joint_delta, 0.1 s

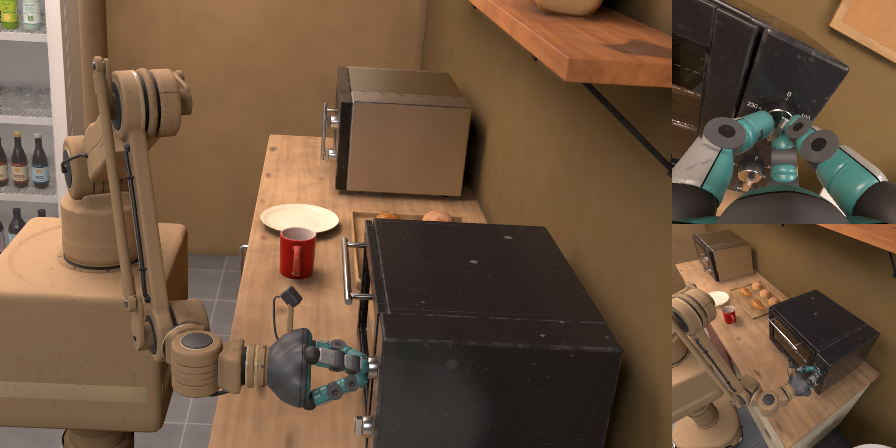R joints 64 58 156 90 64 6, 490 -488 1091, 100 0 0, 0 -99 -11, 9, tips 0 -21 121, 10 6 120, -10 6 120. Torso joints 208. Camera 410 -1513 1723, 4 93 -37, 100 -2 6

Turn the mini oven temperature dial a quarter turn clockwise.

R498500504499494687491t500509495i494497497m506497497
